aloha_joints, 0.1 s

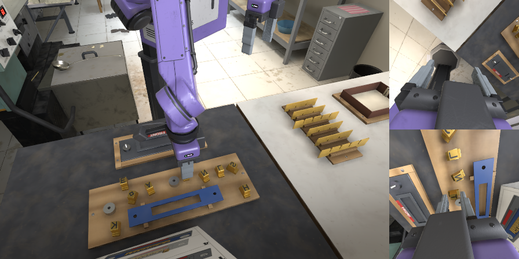R joints 140 7 -27 101 30 -49 -84, 469 -439 50, 0 0 -100, 86 -52 0, 30. L joints 130 3 73 85 102 98 -137, 416 -82 230, 0 0 -100, 0 -100 0, 94. Torso joints 692. Base. Camera 720 -665 526, -48 51 -71, 73 68 -1
[2.270, 0.048, 1.271, 1.491, 1.773, 1.711, -2.384, 1.00, 2.445, 0.122, -0.463, 1.759, 0.527, -0.848, -1.473, 0.32, 0.692, 0.000, 0.000, 0.000]

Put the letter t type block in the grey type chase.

[2.270, 0.048, 1.271, 1.491, 1.773, 1.711, -2.384, 1.00, 2.415, 0.138, -0.451, 1.760, 0.519, -0.806, -1.494, 0.32, 0.692, 0.000, 0.000, 0.000]
